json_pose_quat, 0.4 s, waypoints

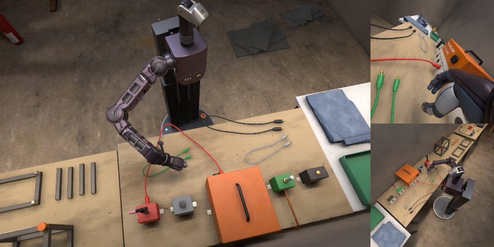R 480 -228 960, 2 9 -100, 53 84 9, 26, tips 13 20 104, 20 59 105, 5 59 106, -8 34 55, -18 32 50. Base. Camera 805 -284 2123, -42 13 -90, 37 93 -3
{"arm": {"position": [0.480, -0.228, 0.960], "rotation": [0.003, -0.276, -0.960, -0.047], "gripper": 0.026, "thumb": [0.013, 0.020, 0.104], "index": [0.020, 0.059, 0.105], "middle": [0.005, 0.059, 0.106], "ring": [-0.008, 0.034, 0.055], "little": [-0.018, 0.032, 0.050]}, "base": [0.000, 0.000, 0.000]}

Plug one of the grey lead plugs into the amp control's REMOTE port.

{"arm": {"position": [0.487, -0.198, 0.955], "rotation": [0.107, -0.470, -0.864, -0.147], "index": [0.020, 0.060, 0.105], "middle": [0.006, 0.059, 0.106], "ring": [-0.008, 0.034, 0.056]}}
